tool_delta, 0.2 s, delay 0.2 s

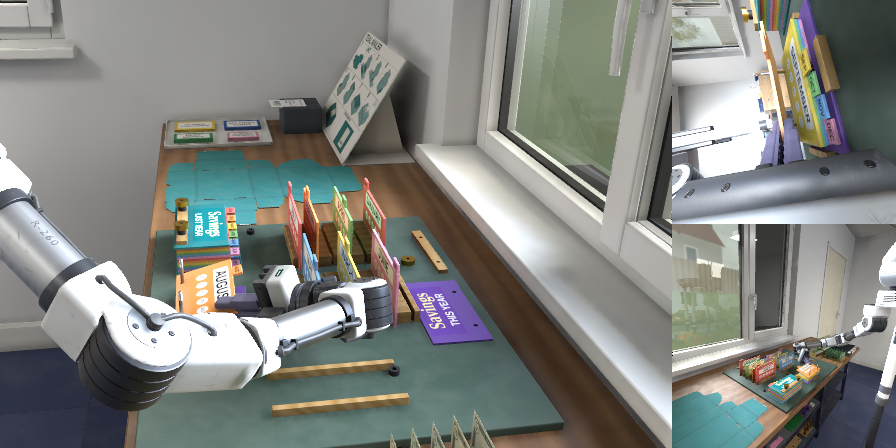R -152 557 959, -91 23 34, 26 96 5, 3. Base. Camera 627, 1 40 92, 100 -2 0

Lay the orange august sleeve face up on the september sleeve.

R500500500500500500538
